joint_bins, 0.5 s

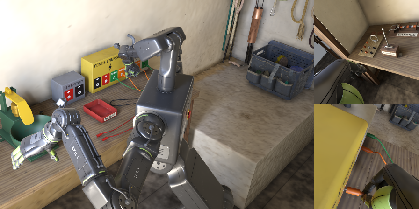R joints 82 83 -105 71 65 -71 129, 361 -711 51, 30 -1 -96, -58 -80 -17, 0, tips 13 46 123, 16 54 125, 7 45 63, -10 42 57, -22 41 51. L joints 111 95 -76 130 86 -90 58, 349 370 323, 5 -17 -98, -94 -34 1, 96, tips 15 12 123, 21 -106 124, 4 -106 125, -13 -107 122, -28 -104 102. Torso joints 393. Base. Camera -172 1224 1181, 15 -82 -55, -97 -22 8

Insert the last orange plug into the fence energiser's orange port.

127 119 130 118 129 128 126 0 128 128 128 128 128 128 128 128 128 128 128 128 128 128 128 128 128 128 127 128 128 128 255 128 128 128 128 128 128 128 128 128 128 128 128 128 128 128 128 128 128 128
